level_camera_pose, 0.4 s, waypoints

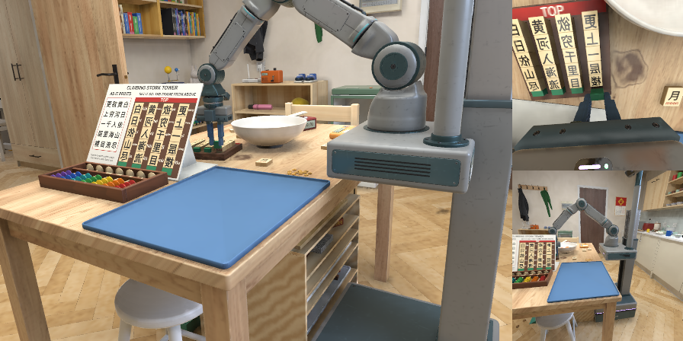R -148 271 1290, 0 100 1, 95 1 -32, 23. Base. Camera 334, -1 28 96, 100 5 0
R463568573500600501595501468023 B500500500

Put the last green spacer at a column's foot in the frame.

R463573573500600501595501468013
